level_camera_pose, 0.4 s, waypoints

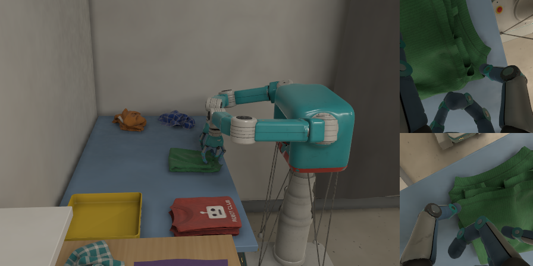R 78 728 1589, -4 100 -1, -89 -4 -45, 38, tips 0 -20 123, -17 0 79, 0 31 123, -98 0 106. L 90 731 1449, -3 100 -2, 89 3 45, 56, tips 0 35 123, 99 0 106, 0 -35 123, 17 0 79. Base. Camera 786, 2 38 92, 100 -4 0
R520682647496600499411496455038t500500500i500500500m500500500r500500500 L522683612497600498589503545056t500500500i500500500m500500500r500500500 B500500500

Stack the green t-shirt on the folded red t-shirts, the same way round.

R520682647495600499411495455056t500486500i500500501m500503500 L522683612497600498589503545057t500501500i499500500m500499500r500500501 B499500500
